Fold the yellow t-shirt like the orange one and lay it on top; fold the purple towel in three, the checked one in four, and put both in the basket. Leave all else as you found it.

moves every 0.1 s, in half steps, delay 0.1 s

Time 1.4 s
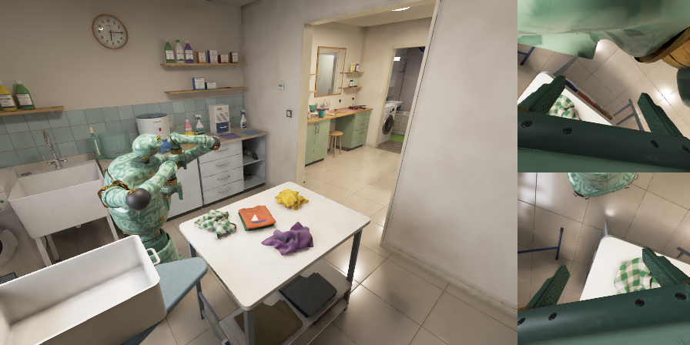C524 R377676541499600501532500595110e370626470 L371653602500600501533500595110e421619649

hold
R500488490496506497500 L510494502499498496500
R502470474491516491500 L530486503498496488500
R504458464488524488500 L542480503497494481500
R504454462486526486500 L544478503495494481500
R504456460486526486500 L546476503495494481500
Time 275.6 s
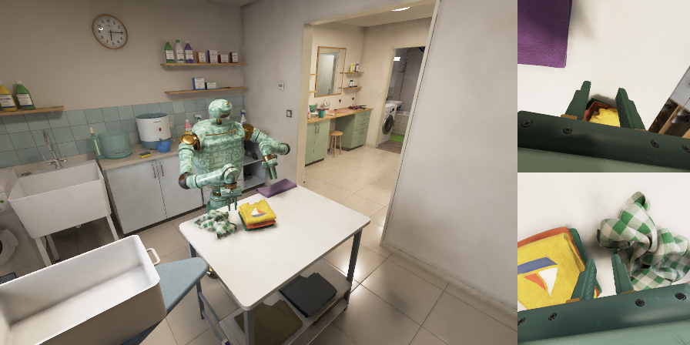C524 R462682532503600492402501482024e395648559 L524673614526591467556458429039e548644689

R514546488507514493500
R514546488507516495500
R516546486507516495500
R514542486505514495500
R507526493503508496500
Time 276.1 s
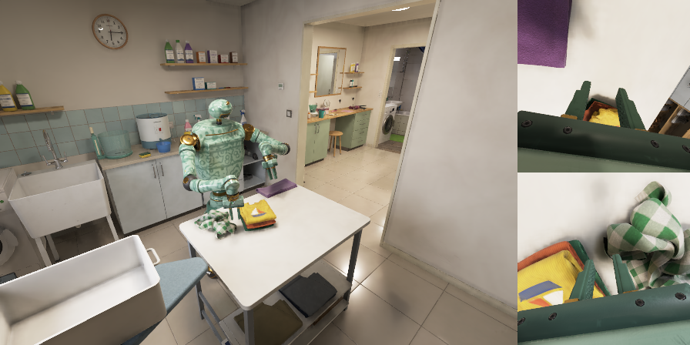C524 R465693528506600498400506494027e400653562 L524673614526591467556458429039e548644689

hold
hold
hold
hold
R500500500
R502508500
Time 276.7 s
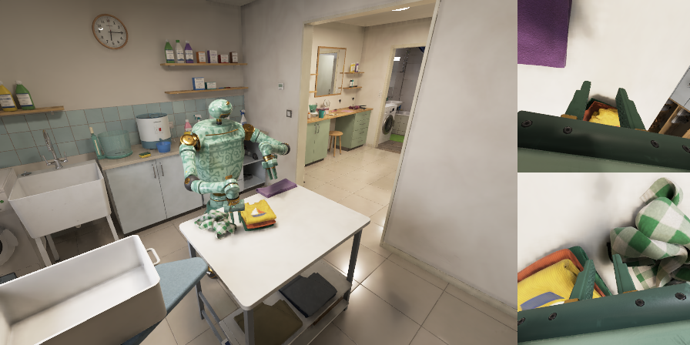C524 R467698527508600500400508499027e401654563 L524673614526591467556458429039e548644689

R506524501
R506532501
R504528501
R500520500
R498518502
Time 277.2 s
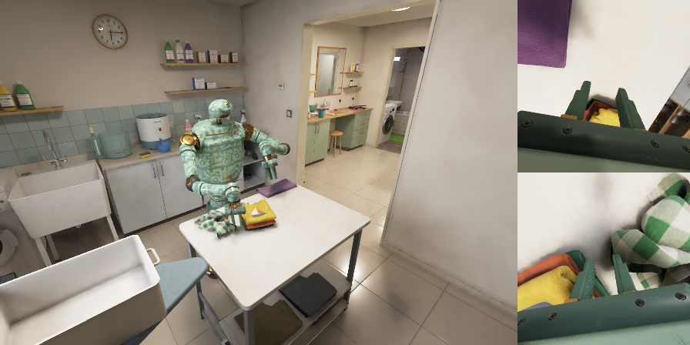C524 R468703527508600500400508499027e402655564 L524673614526591467556458429039e548644689

R496518501
R494520501
R490518500
R488514500
R488508500500500500491
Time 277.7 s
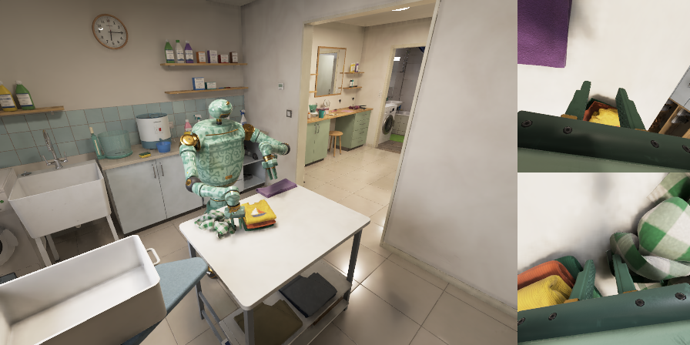C524 R466709527508600500400508499027e401657565 L524673614526591467556458429039e548644689

R486504500
R488502500500500500491
R488500500
R490500500500500500497
R492500501
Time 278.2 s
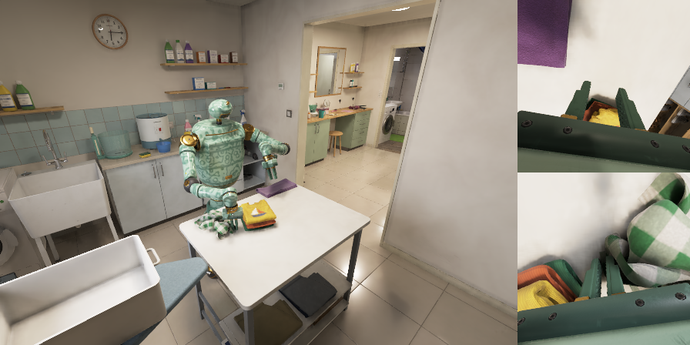C524 R463710527508600500400508499009e398658565 L524673614526591467556458429039e548644689

R494504501
R494502501
hold
hold
R498500500
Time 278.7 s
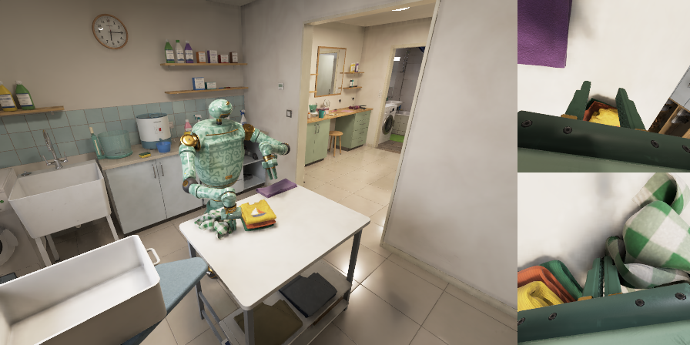C524 R462710527508600500400508499004e397659565 L524673614526591467556458429039e548644689

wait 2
R506490501
R514476500
R510466502
R502460502500500500495
R496460501
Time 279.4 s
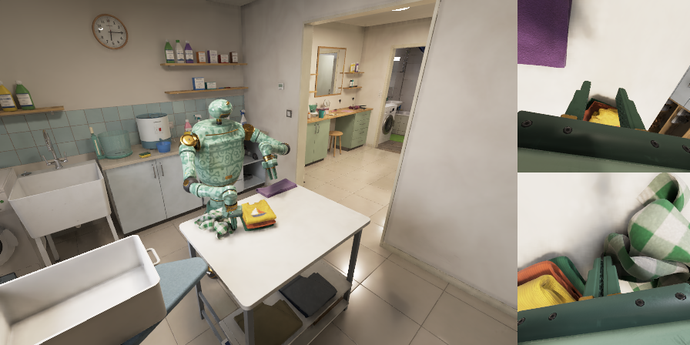C524 R464706527508600500400508499003e398657565 L524673614526591467556458429039e548644689

R496462501e497494495
R498476502
hold
R500498500
hold
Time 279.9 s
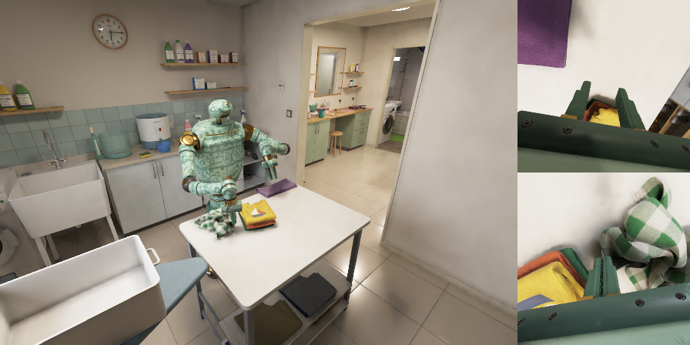C524 R463699527508600500400508499002e397656563 L524673614526591467556458429039e548644689

hold
hold
R488472502496496501500
R477446503491494503500
R473432502491492505500
R475432504491492505500
